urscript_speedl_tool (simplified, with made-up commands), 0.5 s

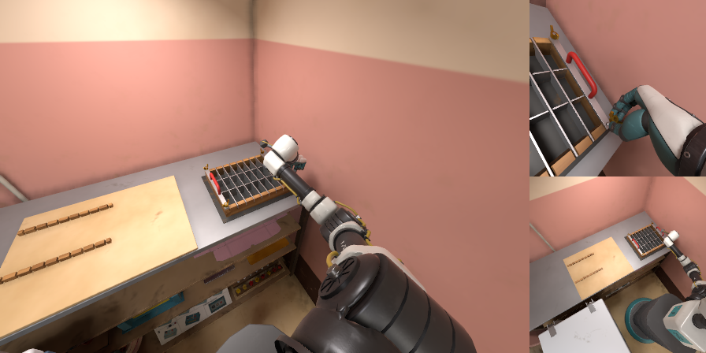R 125 523 656, 2 100 2, 54 -3 84, 8, tips 16 33 124, 24 57 125, 6 56 125, -10 43 56, -22 42 51. Base. Head -45 38. Camera 630, 1 64 77, 100 -2 0

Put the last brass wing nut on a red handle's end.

speedl(in_tool([-0.011, -0.001, 0.019, 0.02, 0.03, 0.00]), a=5)
rq_move(255)
set_thumb([0.000, 0.000, 0.000])
set_index([0.000, 0.000, 0.000])
set_middle([0.000, 0.000, 0.000])
set_ring([0.000, 0.000, 0.000])
set_little([0.000, 0.000, 0.000])
set_base([0.000, 0.000, 0.000])
set_head([0.00, 0.00])
